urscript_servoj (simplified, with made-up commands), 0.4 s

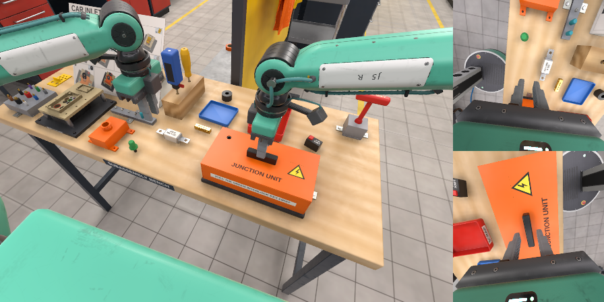R joints 108 10 -106 102 -75 75 0, 493 53 133, 0 -1 -100, -100 6 0, 34. L joints 96 70 -87 119 96 -96 -44, 483 354 169, 0 0 -100, 100 -6 0, 18. Torso joints 659. Base. Camera 128 27 546, 60 21 -77, 32 -95 0
right: servoj([1.8845, 0.1808, -1.8514, 1.7731, -1.3043, 1.3072, 0.0045])
right: rq_move(177)
left: servoj([1.6804, 1.2207, -1.5271, 2.0797, 1.6719, -1.6793, -0.7696])
left: rq_move(212)
set_torso([0.659])
set_base([0.000, 0.000, 0.0000])

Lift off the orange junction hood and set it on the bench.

right: servoj([1.8420, 0.1723, -1.8842, 1.7795, -1.3553, 1.2694, 0.0225])
left: servoj([1.6805, 1.2209, -1.5270, 2.0805, 1.6719, -1.6793, -0.7691])
set_base([0.000, 0.000, -0.0003])
